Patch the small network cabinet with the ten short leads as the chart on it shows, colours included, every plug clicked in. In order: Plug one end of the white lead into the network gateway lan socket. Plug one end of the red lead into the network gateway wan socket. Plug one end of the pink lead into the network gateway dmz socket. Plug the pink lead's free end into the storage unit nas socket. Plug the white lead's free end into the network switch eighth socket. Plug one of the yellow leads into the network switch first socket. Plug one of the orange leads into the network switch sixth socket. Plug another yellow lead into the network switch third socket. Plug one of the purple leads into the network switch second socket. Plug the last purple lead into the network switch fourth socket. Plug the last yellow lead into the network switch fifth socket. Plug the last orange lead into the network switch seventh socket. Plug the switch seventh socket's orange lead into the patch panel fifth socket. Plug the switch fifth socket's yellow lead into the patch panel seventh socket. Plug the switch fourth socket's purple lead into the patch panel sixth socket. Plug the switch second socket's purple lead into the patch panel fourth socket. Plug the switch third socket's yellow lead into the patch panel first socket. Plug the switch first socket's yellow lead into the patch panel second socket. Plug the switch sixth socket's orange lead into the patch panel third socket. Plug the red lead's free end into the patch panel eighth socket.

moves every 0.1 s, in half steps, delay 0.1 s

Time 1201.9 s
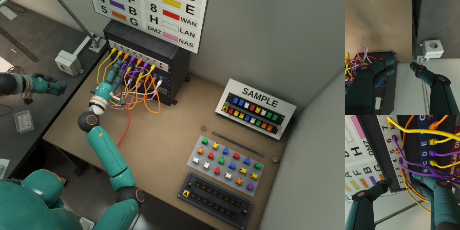C565 R463721401536500593489599505041t500470645i512529647m488526646e477750287 L401744397539578549419503559031t500525645i512476647m488477647e304690360

R508504460471500445500m500502501 L531516456471452484500
R513506452473500449500 L534516453471448484500
R514506445478500457500 L534518453471446484500
R511502431497500495500 L532518454471446484500
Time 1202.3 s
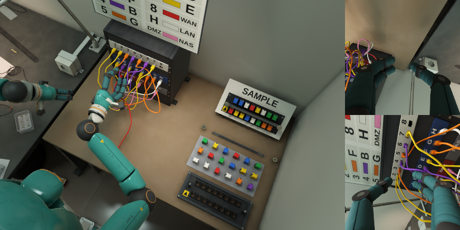C565 R464723390538505593533593482042t500470645i512529647m488529647e490747283 L409748386532584544406526520031t500525645i512476646m488477647e316699366

R513500417518500534500 L532516454471446484500
R521500403527500551500e497564409 L533518451474444484500
R531500400526502554500 L534518453475444486500
R541506411518502556500 L533518456476444488500
